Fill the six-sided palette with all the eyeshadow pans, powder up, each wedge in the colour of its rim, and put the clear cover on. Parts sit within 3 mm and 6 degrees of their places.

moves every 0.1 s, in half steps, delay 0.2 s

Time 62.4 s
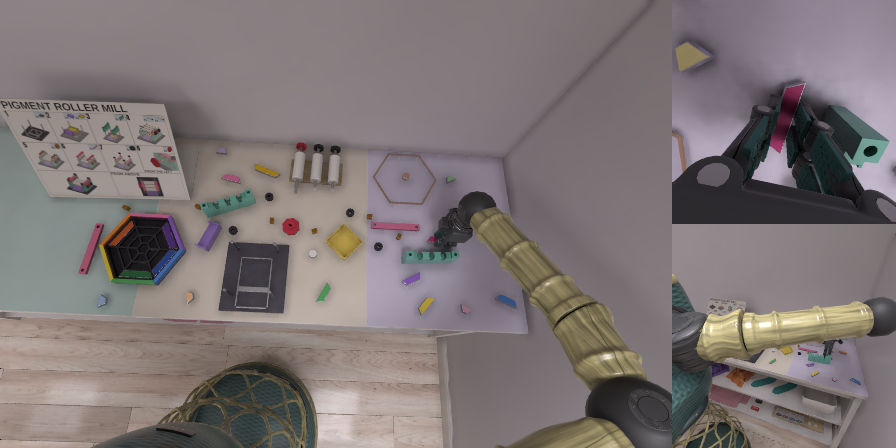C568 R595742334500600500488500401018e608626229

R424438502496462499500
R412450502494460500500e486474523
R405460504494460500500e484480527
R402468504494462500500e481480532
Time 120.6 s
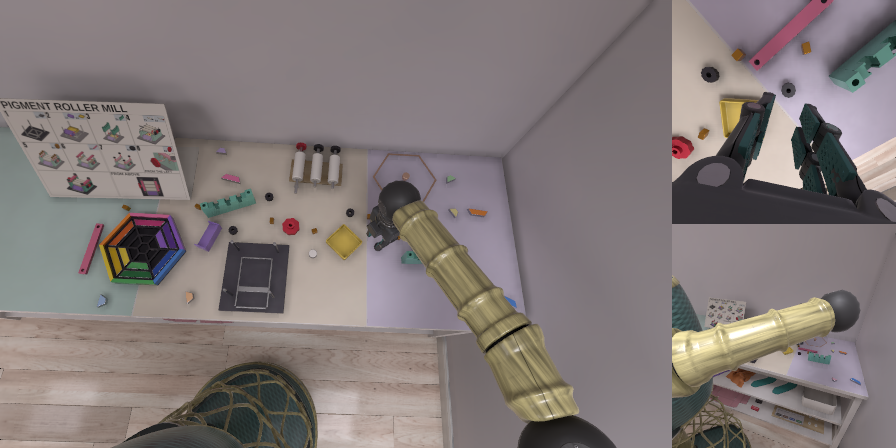C568 R550721321500600500548500412032e582624208

R497500503 B500500453
R497500503 B500500461
B500500471
R499500501 B500500481
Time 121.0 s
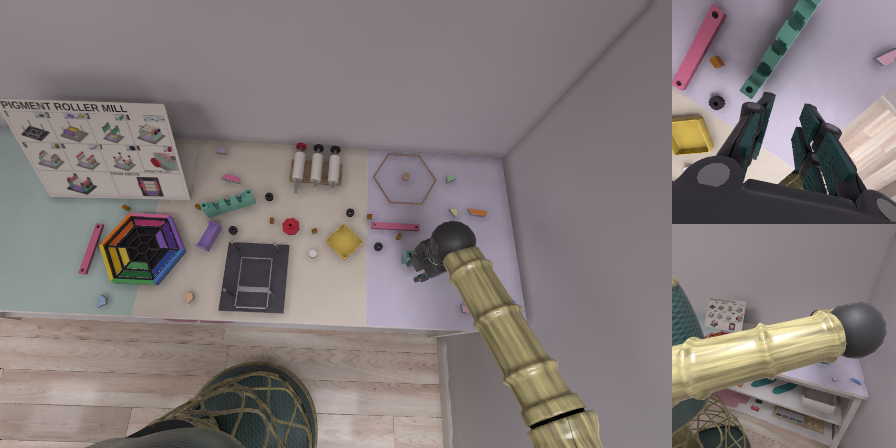C568 R572721301500600500533500406032e585624186

R497500503 B500500490
hold
hold
hold
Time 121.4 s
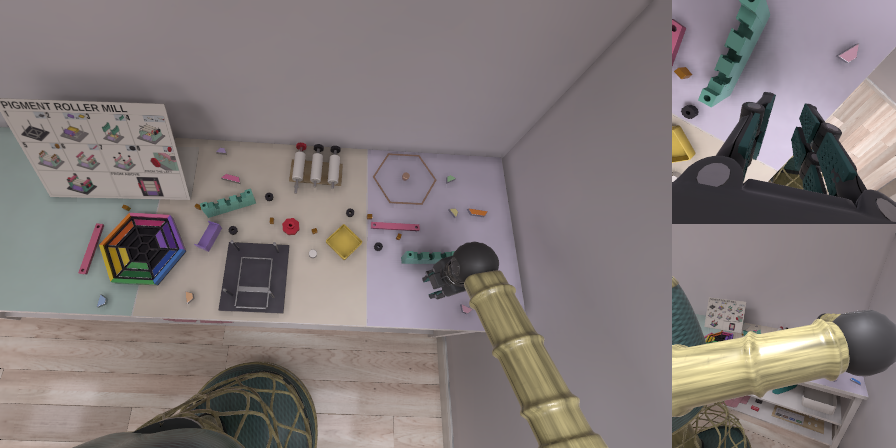C568 R578721294500600500528500404032e586624180

R528504497500506500500
R558508496500514500500
R586510493500524500500e509520489
R603512493500534500500e509528489
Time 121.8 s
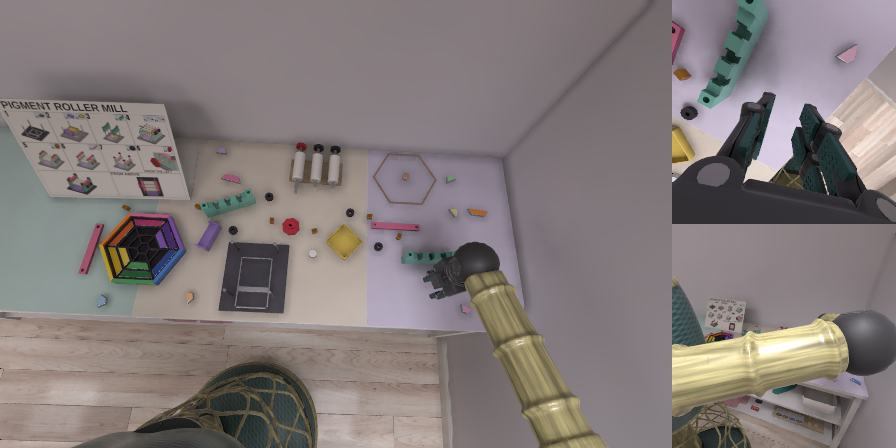C568 R582721294500600500525500403032e586624180

R612514491500538500500e506526494
R612516491500538500500e503526500
R609514493501538499500e501526504
R606516493500538497500e497528514
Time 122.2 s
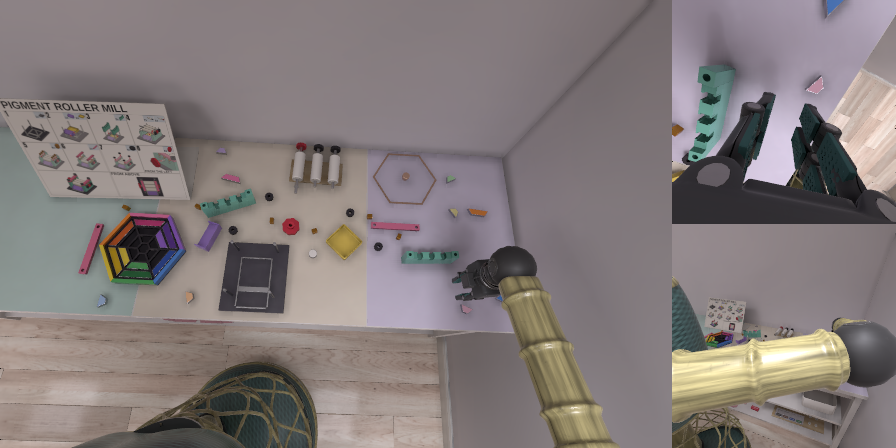C568 R603724292500600500501500400032e587630179

R598520491499534499500e494530517
R586522493499530499500e491534517
R571524495501526499500e494534520
R555528496501522499500e493532518
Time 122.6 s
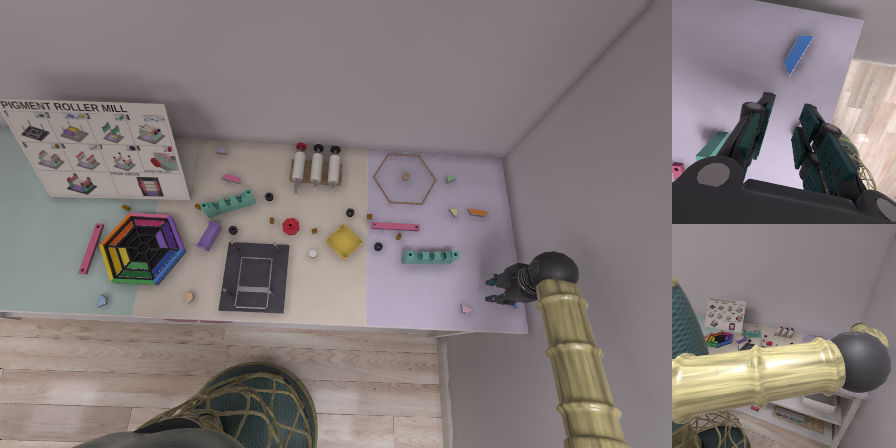C568 R625728290499600499475499403032e586637183

R534534497500518497500e493528516
R514536500500516497500e496524513
R504530501500512497500e497520508
R499522501501508499500
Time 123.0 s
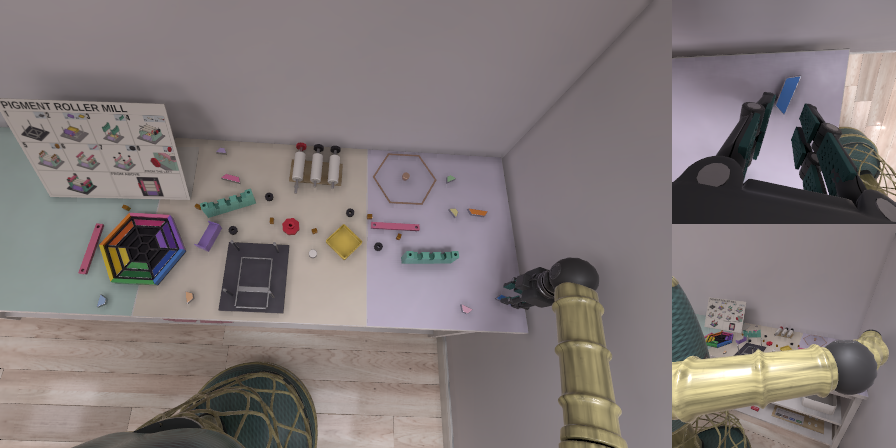C568 R636734289499600500460500408032e585644186

R499512501
hold
R499498501
R499498501
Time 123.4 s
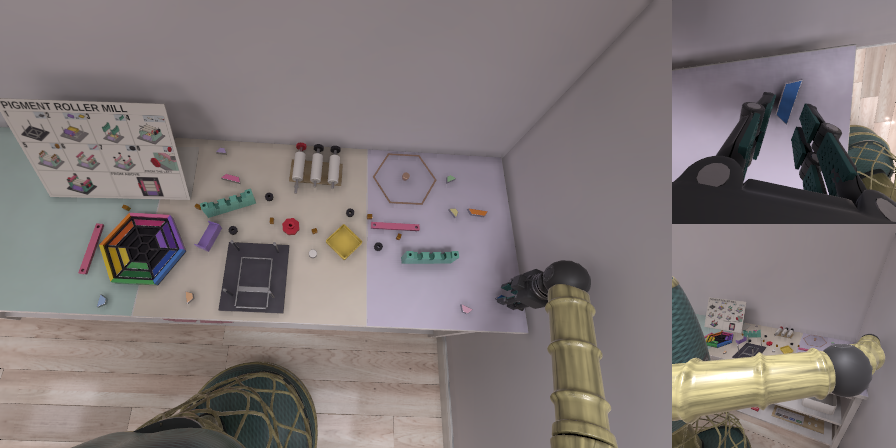C568 R636739289500600500455500411032e585646186

R499500501
R497512500
R496522499497500500500
R497526500
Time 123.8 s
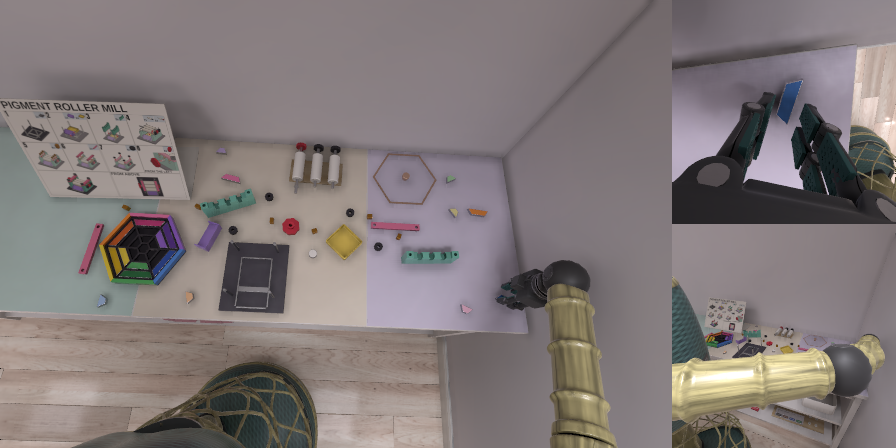C568 R636739290500600500455500411032e584646186

R499524501
R499518501
R499510499
R500502500
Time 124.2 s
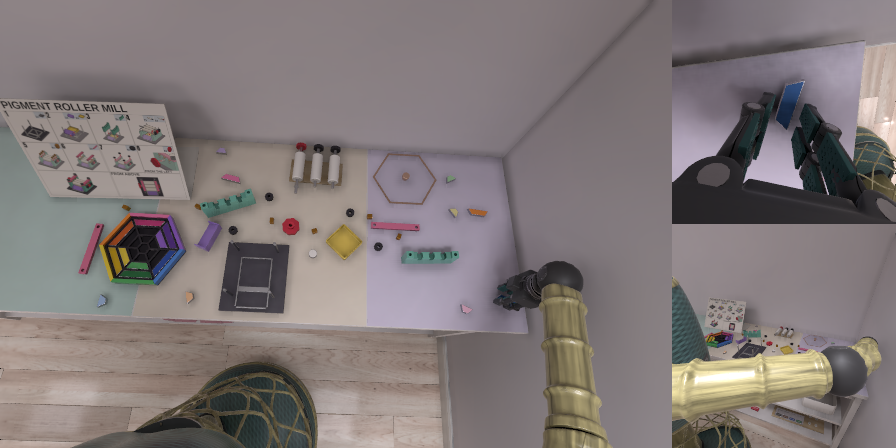C568 R635744290500600499455499411032e583649188

R500500500
R499500501500500500480
R500500500
hold
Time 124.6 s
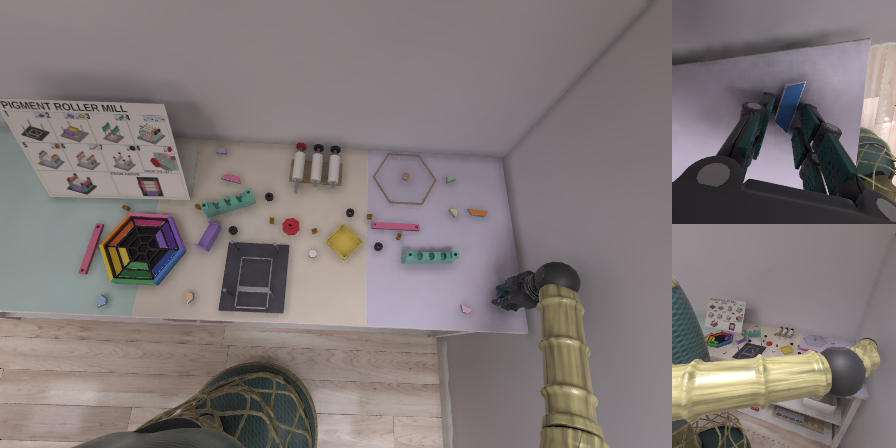C568 R635745290500600499455499411032e583649188

hold
hold
hold
R493472499500498500490
R480444500500496500500e511460477
